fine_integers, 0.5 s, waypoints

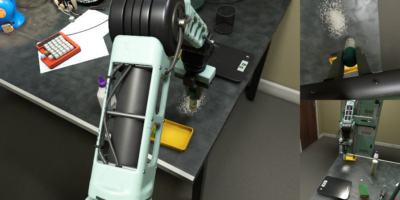R 766 5 138, 1 0 -100, 0 -100 0, 23. Camera 194 -252 885, 50 38 -78, 52 -85 -8
76591,454,13809,31395,-20,123,2346

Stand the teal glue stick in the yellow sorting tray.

64346,3960,14472,31383,-14,44,0
